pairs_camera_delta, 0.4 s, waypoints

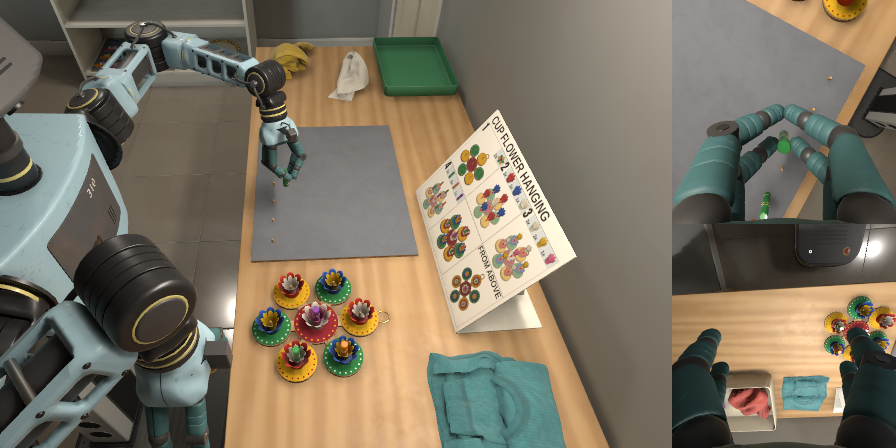R -157 194 510, -3 65 76, -2 -76 65, 112, tips 19 -66 131, 19 66 131, -19 66 131, -19 -66 131. L -115 -122 1076, 16 85 51, -86 37 -35, 0, tips 19 7 130, 19 -7 130, -19 -13 132, -19 13 132. Base. Camera 881, 3 -65 -76

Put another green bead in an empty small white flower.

R: position x=+0 y=+0 z=+0 rotation rx=+0.2 ry=-0.1 rz=+0.1 index index_x=+0 index_y=+0 index_z=+0 middle middle_x=+0 middle_y=+0 middle_z=+0 ring ring_x=+0 ring_y=+0 ring_z=+0 | L: position x=+88 y=+119 z=-111 rotation rx=+0.0 ry=-1.5 rz=-2.0 grip=+1 thumb thumb_x=+0 thumb_y=-2 thumb_z=-1 index index_x=+0 index_y=+3 index_z=-2 middle middle_x=+0 middle_y=+8 middle_z=-3 ring ring_x=+0 ring_y=-8 ring_z=-3 | base forward=+0 left=+0 turn_left=+0.0
